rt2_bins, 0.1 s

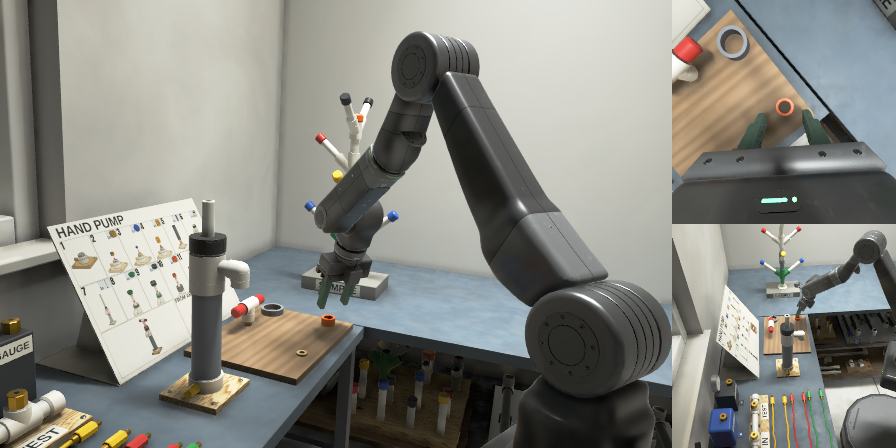R 670 -154 78, 34 -5 -94, -15 -99 -1, 52. Base. Camera -146 614 476, 72 -67 -20, -67 -74 6

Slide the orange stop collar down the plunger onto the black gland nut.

0 129 128 125 128 128 128 135 128 128 128
